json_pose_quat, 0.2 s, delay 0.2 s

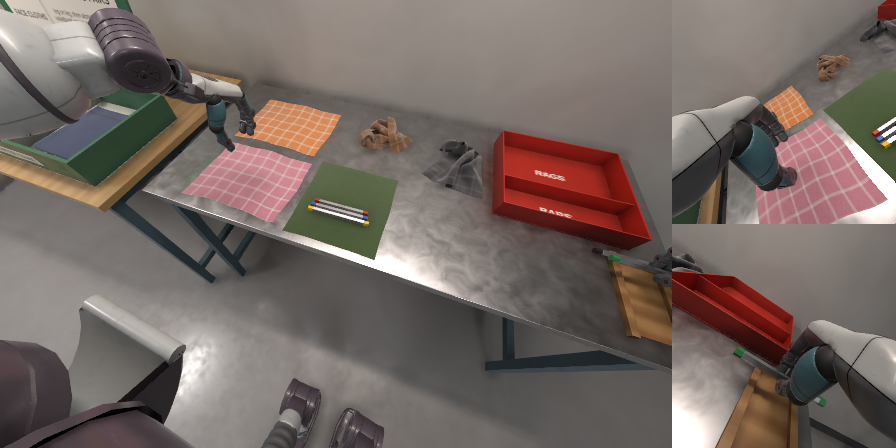R 686 -571 68, 29 2 -96, 96 5 29, 9, tips 21 43 152, 29 73 154, 6 73 154. L 567 467 193, -1 0 -100, -100 0 1, 50, tips 21 -23 153, 30 -93 155, 6 -93 154. Base. Head 24 57. Camera 197 28 584, 49 22 -84, 41 -91 0
{"right": {"position": [0.686, -0.571, 0.068], "rotation": [0.100, 0.679, 0.719, 0.108], "gripper": 0.009, "thumb": [0.021, 0.043, 0.152], "index": [0.029, 0.073, 0.154], "middle": [0.006, 0.073, 0.154]}, "left": {"position": [0.567, 0.467, 0.193], "rotation": [0.004, 0.707, -0.707, -0.001], "gripper": 0.050, "thumb": [0.021, -0.023, 0.153], "index": [0.030, -0.093, 0.155], "middle": [0.006, -0.093, 0.154]}, "base": [0.000, 0.000, 0.000], "head": [0.421, 1.001]}

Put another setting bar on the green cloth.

{"right": {"position": [0.678, -0.529, 0.077], "rotation": [0.099, 0.679, 0.719, 0.108], "gripper": 0.000, "thumb": [0.024, 0.063, 0.145], "index": [0.029, 0.059, 0.149], "middle": [0.006, 0.064, 0.151]}, "left": {"index": [0.030, -0.094, 0.154]}, "head": [0.420, 1.001]}
